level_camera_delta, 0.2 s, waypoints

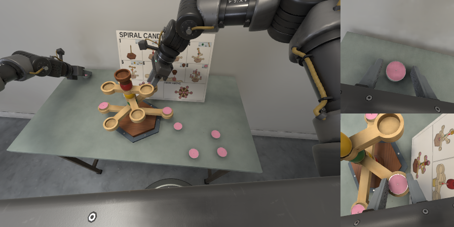R -83 387 421, -49 87 -9, -18 0 98, 36. L -503 503 635, 6 71 71, 100 0 -8, 56. Base. Head -4 55. Camera 1268, 0 82 57, 100 0 0

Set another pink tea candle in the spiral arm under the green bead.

R500500500500500500518 L500500500500500501460 B500500500 E501500
